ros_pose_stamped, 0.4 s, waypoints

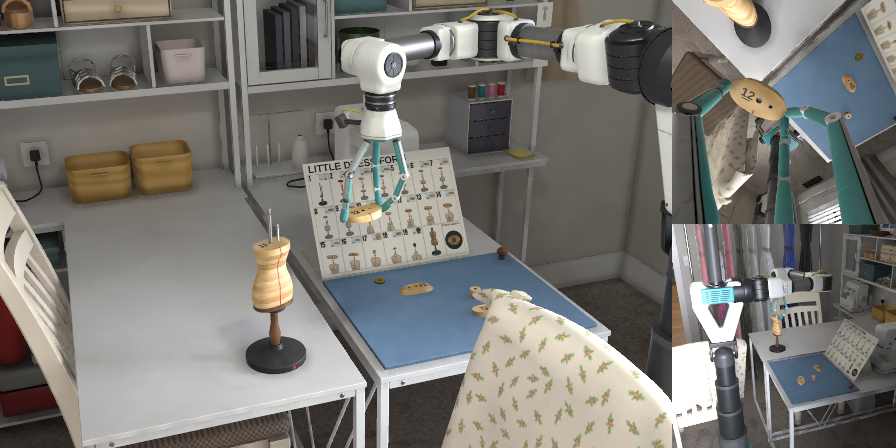R 431 -423 1095, 0 1 -100, -95 -33 0, 56, tips 0 -92 200, 5 4 199, -5 3 199. Base. Camera 1000 980 1698, -30 -87 -39, -95 33 -1
pose: {position: {x: 0.4306, y: -0.4235, z: 1.0947}, orientation: {x: -0.814, y: 0.581, z: 0.003, w: 0.003}}
gripper: {position: 0.0562}
thumb: {thumb_x: 0.0000, thumb_y: -0.0921, thumb_z: 0.1996}
index: {index_x: 0.0047, index_y: 0.0036, index_z: 0.1993}
middle: {middle_x: -0.0046, middle_y: 0.0029, middle_z: 0.1993}
base: {forward: 0.0000, left: 0.0000, turn_left: 0.000}

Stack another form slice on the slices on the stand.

pose: {position: {x: 0.6004, y: -0.4486, z: 1.1329}, orientation: {x: -0.832, y: 0.555, z: 0.002, w: 0.000}}
gripper: {position: 0.0412}
thumb: {thumb_x: 0.0000, thumb_y: -0.0847, thumb_z: 0.2017}
index: {index_x: -0.0045, index_y: -0.0021, index_z: 0.1954}
middle: {middle_x: 0.0029, middle_y: -0.0019, middle_z: 0.1958}
base: {forward: 0.0001, left: -0.0001, turn_left: 0.000}
